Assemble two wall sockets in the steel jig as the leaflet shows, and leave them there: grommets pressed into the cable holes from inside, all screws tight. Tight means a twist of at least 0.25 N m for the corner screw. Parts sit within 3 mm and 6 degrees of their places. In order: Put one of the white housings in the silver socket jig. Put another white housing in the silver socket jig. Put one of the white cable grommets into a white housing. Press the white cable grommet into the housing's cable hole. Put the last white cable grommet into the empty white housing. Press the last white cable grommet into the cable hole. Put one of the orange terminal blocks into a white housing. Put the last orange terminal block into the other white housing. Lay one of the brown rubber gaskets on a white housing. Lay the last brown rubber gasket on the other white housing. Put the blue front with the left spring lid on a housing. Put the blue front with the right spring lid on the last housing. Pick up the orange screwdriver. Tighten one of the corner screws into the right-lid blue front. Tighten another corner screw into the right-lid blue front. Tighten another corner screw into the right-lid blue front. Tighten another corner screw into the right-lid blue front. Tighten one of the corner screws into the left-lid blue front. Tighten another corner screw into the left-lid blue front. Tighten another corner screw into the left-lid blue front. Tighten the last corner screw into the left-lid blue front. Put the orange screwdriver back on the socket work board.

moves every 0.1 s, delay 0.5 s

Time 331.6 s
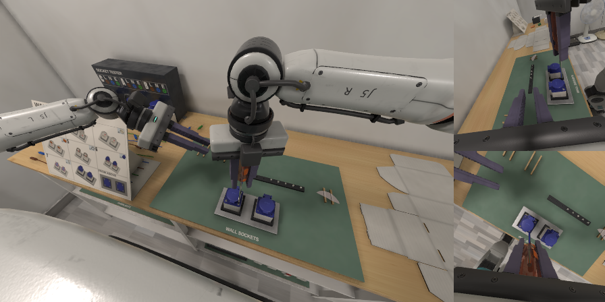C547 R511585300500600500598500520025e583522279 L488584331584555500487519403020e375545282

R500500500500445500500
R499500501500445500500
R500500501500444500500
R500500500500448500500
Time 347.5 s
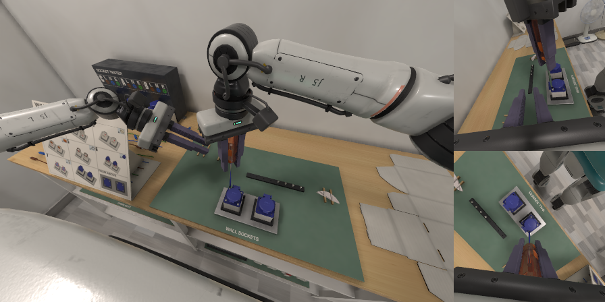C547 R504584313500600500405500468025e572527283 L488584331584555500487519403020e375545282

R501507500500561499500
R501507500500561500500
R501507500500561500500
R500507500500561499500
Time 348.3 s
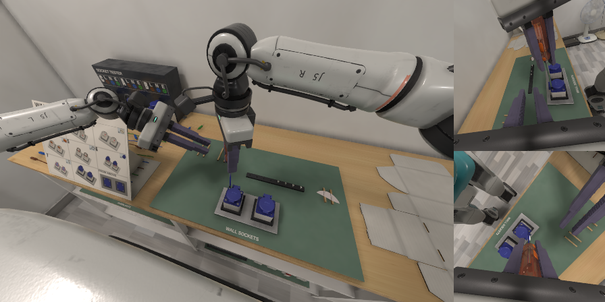C547 R504584314500600499489501599025e572523282 L488584331584555500487519403020e375545282

R500507500500561499500
R500507500500561499500
R500507500500561500500
R500507500500561499500
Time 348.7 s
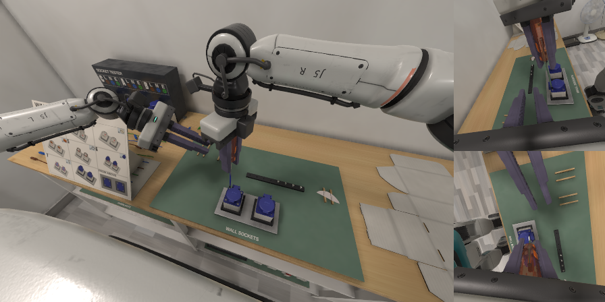C547 R504584313501600499571500570025e572521282 L488584331584555500487519403020e375545282

R500507501500561499500
R500507501500561499500
R500507500500557499500
R500507500500536500500
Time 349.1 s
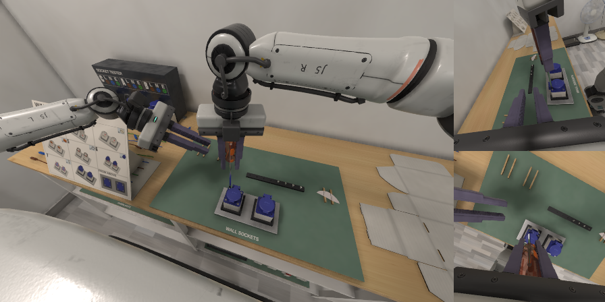C547 R504584313501600499599499488025e571518281 L488584331584555500487519403020e375545282

hold
hold
hold
R501503500500501500500
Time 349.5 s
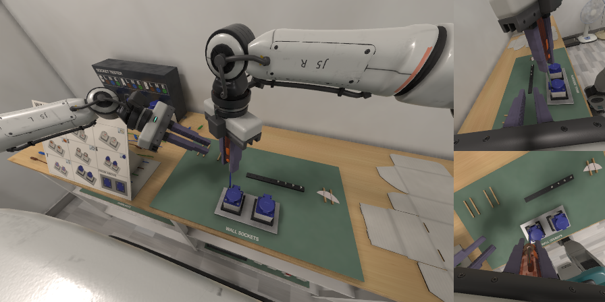C547 R504584314501600499553499415025e571514280 L488584331584555500487519403020e375545282

R501500499501497501500
R501499499501476501500
R500499499500453500500
R500499500500443500500
R500500500500441500500
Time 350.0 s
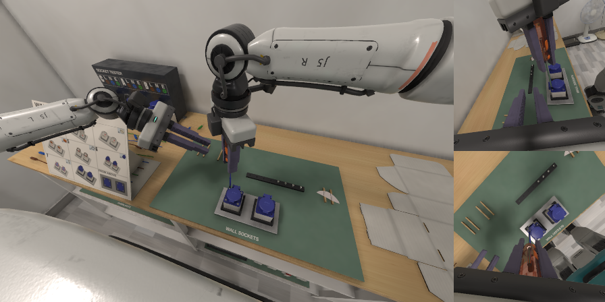C547 R504584313501600499534499406025e570513280 L488584331584555500487519403020e375545282

R501500500501441500500
R501500500501441500500
R500500500500441500500
R500500500500441500500
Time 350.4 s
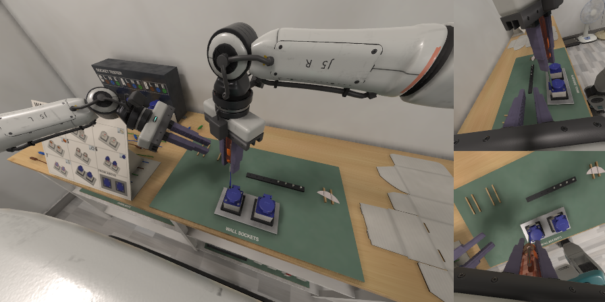C547 R504584313500600500573500432025e572514280 L488584331584555500487519403020e375545282

R500500500500441500500
R501500500500440500500
R500500501500440500500
R500500501500441500500
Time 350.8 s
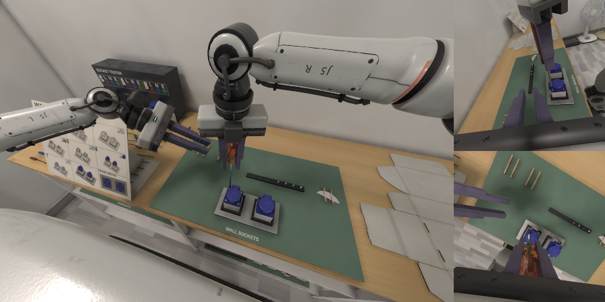C547 R504584313500600500599500515025e573518281 L488584331584555500487519403020e375545282

R500500500500441500500
R500500500500440500500
R500500500500440500500
R500500500500441500500
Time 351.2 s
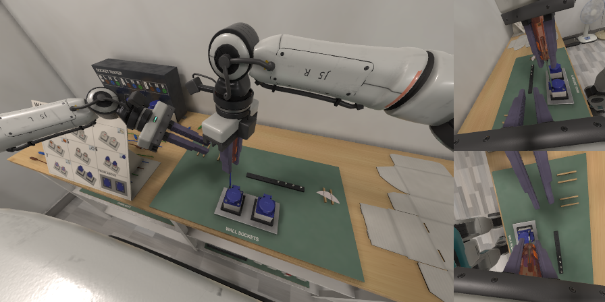C547 R505584313500600500550500587025e573521281 L488584331584555500487519403020e375545282

R500500500500441500500
R500499500500440500500
R500500500500440500500
R500500500500441500500
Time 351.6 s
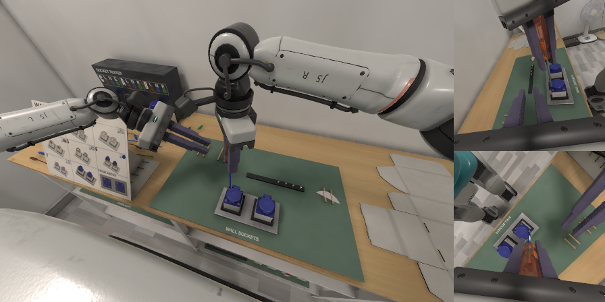C547 R504584313500600500463500593025e573524282 L488584331584555500487519403020e375545282

R499500500500441500500
R499500500500445499500
R500504500501465500500
R501507500500491499500
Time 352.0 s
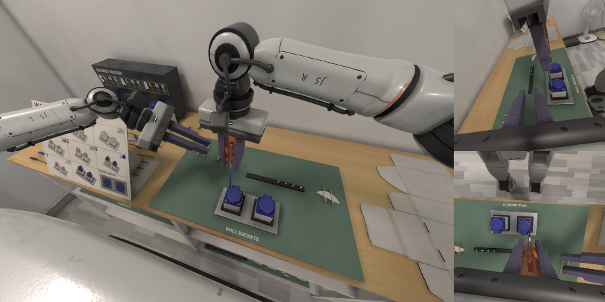C547 R505583313500600500404500529025e573526282 L488584331584555500487519403020e375545282

R501506500500523499500
R501506500500548499500
R501507501499559499500
R501507502499561499500
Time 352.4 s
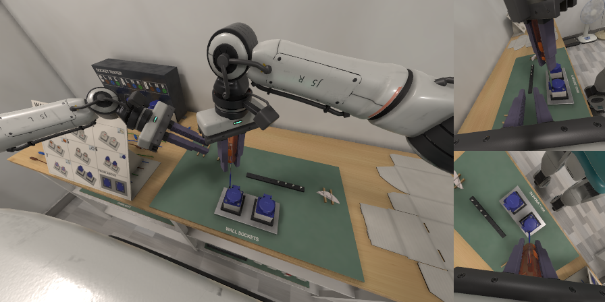C547 R504584313500600500413500450025e572527283 L488584331584555500487519403020e375545282

R501507501499561499500
R501507501500562499500
R501507500500562499500
R501507500500562499500
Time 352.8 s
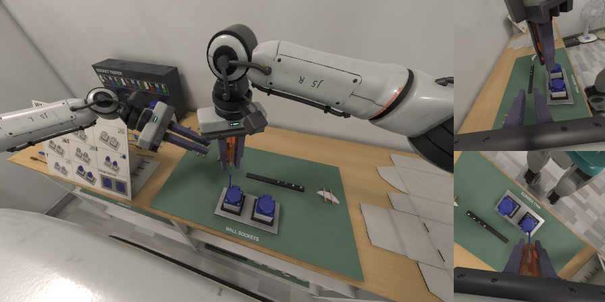C547 R504584313500600500401500489025e572527283 L488584331584555500487519403020e375545282

R501507500500561499500
R500507500500561499500
R500507500500562499500e500494499
R500507500500562499500
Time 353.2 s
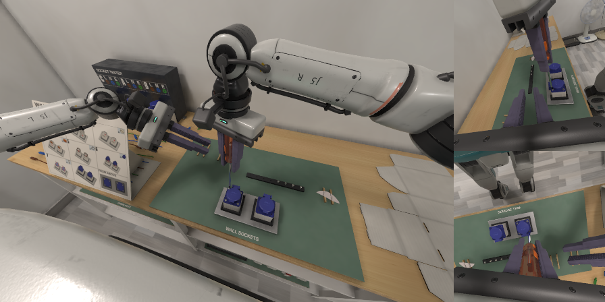C547 R504584314500600499429501571025e572526283 L488584331584555500487519403020e375545282

R501507500500562499500
R501507501500562499500
R501507501500561499500
R500507500500561499500
